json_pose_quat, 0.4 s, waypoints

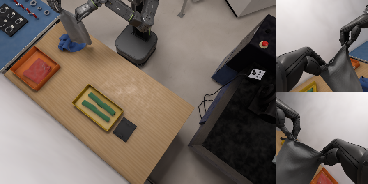R 617 -126 1232, 34 37 -86, 82 34 47, 0, tips 12 36 105, 19 43 106, 3 41 106, -11 38 102, -23 40 92. L 593 -6 1231, 37 -42 -83, -87 16 -47, 0, tips 14 -31 105, 17 -43 106, 4 -40 106, -10 -38 102, -23 -70 92. Base. Camera 983 703 2095, -23 -16 -96, -57 82 0
{"right": {"position": [0.617, -0.126, 1.232], "rotation": [0.046, 0.515, 0.816, 0.257], "gripper": 0.000, "thumb": [0.012, 0.036, 0.105], "index": [0.019, 0.043, 0.106], "middle": [0.003, 0.041, 0.106], "ring": [-0.011, 0.038, 0.102], "little": [-0.023, 0.040, 0.092]}, "left": {"position": [0.593, -0.006, 1.231], "rotation": [0.023, -0.579, 0.761, -0.291], "gripper": 0.000, "thumb": [0.014, -0.031, 0.105], "index": [0.017, -0.043, 0.106], "middle": [0.004, -0.040, 0.106], "ring": [-0.010, -0.038, 0.102], "little": [-0.023, -0.070, 0.092]}, "base": [0.000, 0.000, 0.000]}

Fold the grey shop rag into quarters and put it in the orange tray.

{"right": {"position": [0.617, -0.127, 1.232], "rotation": [0.046, 0.515, 0.817, 0.257], "thumb": [0.019, 0.074, 0.080], "index": [0.015, 0.020, 0.093], "middle": [0.005, 0.029, 0.098]}, "left": {"position": [0.594, -0.007, 1.231], "rotation": [0.023, -0.579, 0.761, -0.290], "thumb": [0.018, -0.068, 0.081], "index": [0.015, -0.020, 0.093], "middle": [0.005, -0.028, 0.099], "ring": [-0.010, -0.039, 0.102]}, "base": [0.077, -0.012, -0.047]}
